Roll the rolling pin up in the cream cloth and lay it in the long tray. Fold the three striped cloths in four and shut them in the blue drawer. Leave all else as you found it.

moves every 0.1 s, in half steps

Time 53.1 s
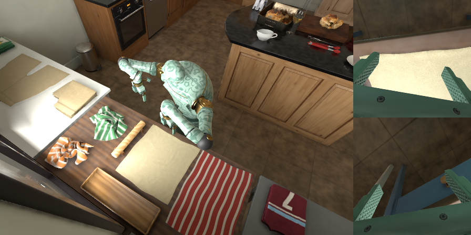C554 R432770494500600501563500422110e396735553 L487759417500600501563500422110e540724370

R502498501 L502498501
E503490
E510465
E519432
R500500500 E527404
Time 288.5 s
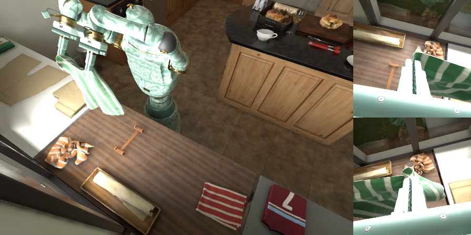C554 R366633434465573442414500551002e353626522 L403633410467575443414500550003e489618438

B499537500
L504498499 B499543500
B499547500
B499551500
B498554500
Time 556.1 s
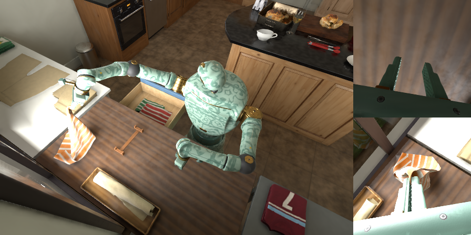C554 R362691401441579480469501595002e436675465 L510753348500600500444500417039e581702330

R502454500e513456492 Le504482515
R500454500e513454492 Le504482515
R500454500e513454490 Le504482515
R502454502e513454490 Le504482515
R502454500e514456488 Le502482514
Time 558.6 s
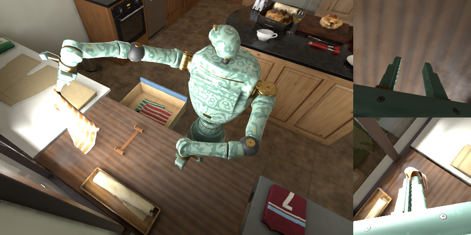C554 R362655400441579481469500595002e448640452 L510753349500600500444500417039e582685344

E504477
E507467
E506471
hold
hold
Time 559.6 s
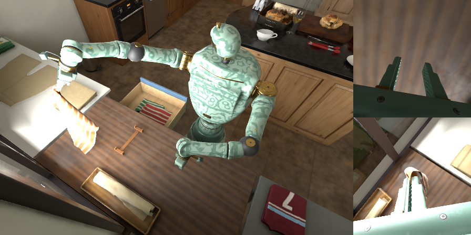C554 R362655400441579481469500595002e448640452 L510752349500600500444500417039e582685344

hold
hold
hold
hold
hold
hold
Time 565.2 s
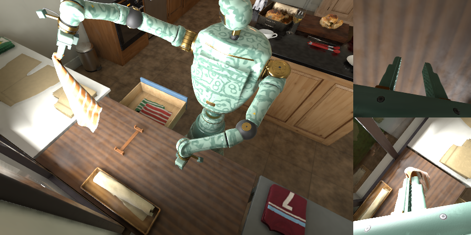C554 R375621415444581481469500595002e447609475 L510753349500600500444500417039e578673359

hold
hold
hold
hold
hold
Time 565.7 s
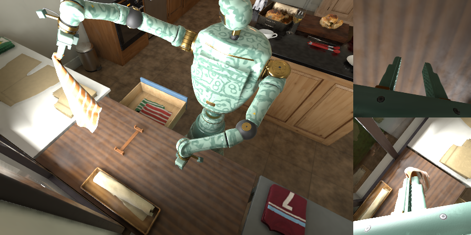C554 R375621415444581481469500595002e447609475 L510753349500600500444500417039e578673359

hold
hold
hold
hold
hold
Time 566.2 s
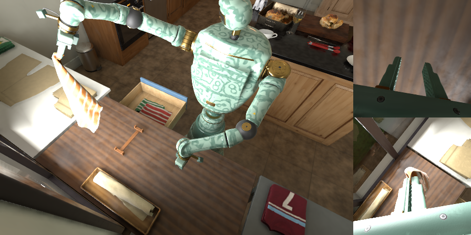C554 R375621415444581481469500595002e447609475 L510753349500600500444500417039e578673359

R502498500500498500500 L502498500500502500500
R510498500502494498500 L506494501500510502500
R520496499506488499500 L512490498499516504500
R533496499508482499500 L519486497499524508500
R539496498510478500500 L521484495499530510503
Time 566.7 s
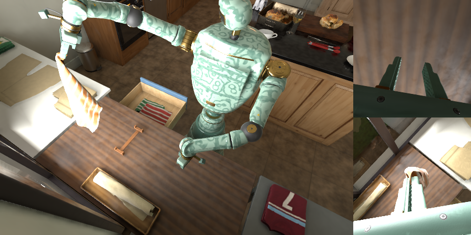C554 R380621414447582480459496591002e447608478 L513750348496600499433496426039e583672355

R539496498510476498500 L523484497499532510500
R539498498510476498500 L521484495499532510500
R539498496510476498500 L521484495499532510500
R539496496510476498500 L521484497499532510500
R541496496510476498500 L521484497499532510500
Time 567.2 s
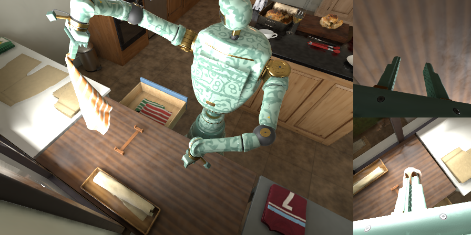C554 R390621413453585477440489579002e447607482 L518746347486599500415488449042e594669349

R539498496510478500500 L521484497499532510500
R539500496510478498500 L520484499499534510500
R539498496510476498500 L518484499499534510500
R539496496510476498500 L518484499499532510500
R539498496510476498500 L518484499499532510500
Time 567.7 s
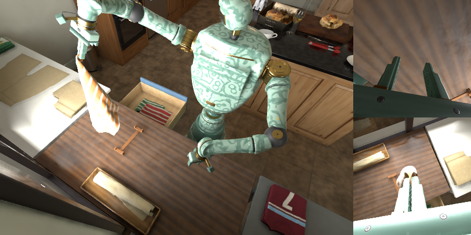C554 R400620412459588476424482563002e448605484 L524742346477597504405479477042e605667346

R539500496510476498500 L518484499499532510500
R539498496510476500500 L516484498499532510500
R539498494510476500500 L514482500499532510500
R539498494510476498500 L514482502499532508500
R537498495510476498500 L514484502499532508500
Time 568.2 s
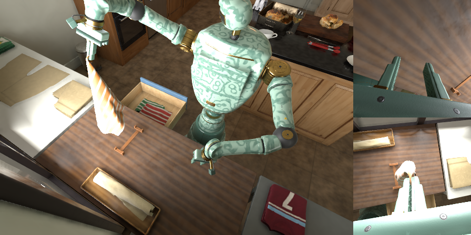C554 R411620410466591476412478543002e449603485 L527738346471595510405470507042e613665344

R537500494510478498500 L512486504499532510500
R537500494510478498500 L512486504499532510500
R539498494510476498500 L512484504499534510500
R539498494510476500500 L510482503499532510500
R537500494510476500500 L507482507499532510503
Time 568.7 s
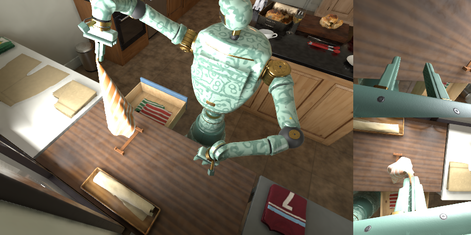C554 R421620408472594479405476521002e451601484 L530734347466592518414462535043e618663344

R537500494510476498500 L505484507499532510500
R538498492510476498500 L505484507497532510500
R536498491510472500500 L503484505494528513500
R534500491508470501500 L501484504491522517500
R523500495504480503500 L501490504494512513500
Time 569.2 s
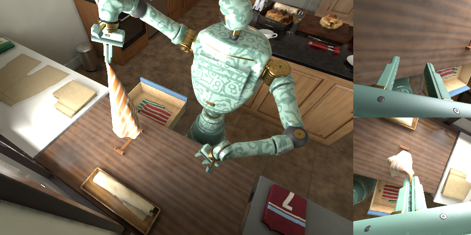C554 R429621406477595481403476497002e452599482 L531730348461589522430456556045e622662344

hold
hold
hold
hold
hold
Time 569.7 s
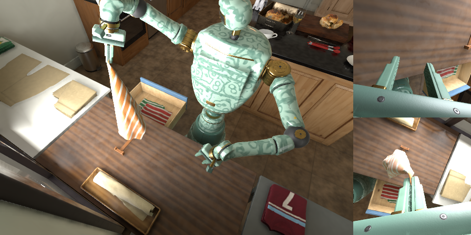C554 R430621406477595481403475494002e452599482 L531730348459589522432455557045e624662344

R504498501500498500500 L500498502498502502500
R515500494502486500500 L499494504495508509500
R528500490506474503500 L501490504491514517500
R538500490508468503500 L501486504489518521500
R540500490506466503500 L501482504489520523500
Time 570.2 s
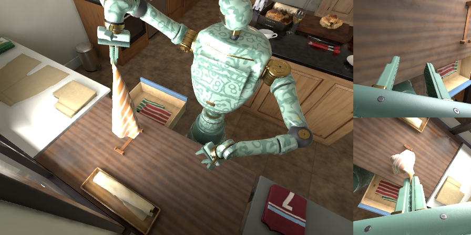C554 R436621404479596480407474475002e453598481 L531727349451585521444451567045e628663344

R536500489506466503500 L499482506489520523500
R534500491506466503500 L499482506487520520500
R536502489506466503500 L499482506487520520500
R536500489506468503500 L501482506489520523500
R536500489508468503500 L501482508489520523500
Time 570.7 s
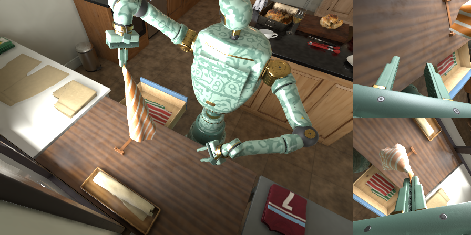C554 R445621401483596480419474447002e454597479 L531723350438576522468451581045e635664346

R538500490508466503500 L501482508489520521500
R536502489506466503500 L499482506489522521500
R536502489506466501500 L499482506489522523500
R536502489506468501500 L499482508489520523500
R536502489506466503500 L501482508487520522500
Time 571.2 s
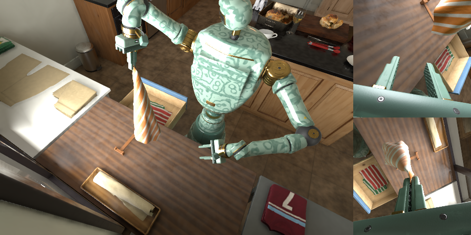C554 R455622398486597481440476423002e456595476 L530718352429565526494457590045e640666348

R536502489506466503500 L501482508487520520500
R536502489506466503500 L499482508489520521500
R536502487508466503500 L499482508489520523500
R536502487508468503500 L501482508489522523500
R536502487506468503500 L501482508489522523500
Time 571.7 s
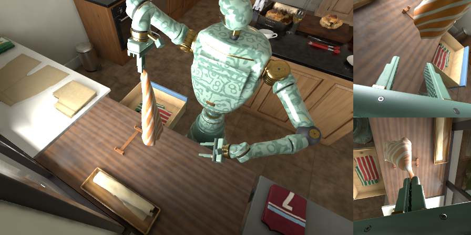C554 R465623394489598483468480407002e458593471 L530713354422553534519469593045e643669350

R534502487506466503500 L499482508489520521500
R534502489506466503500 L499482510487520520500
R534502489506468503500 L499482510487520522500
R534504487506468503500 L499482508489520523500
R537504485506466503500 L499482508489522521500
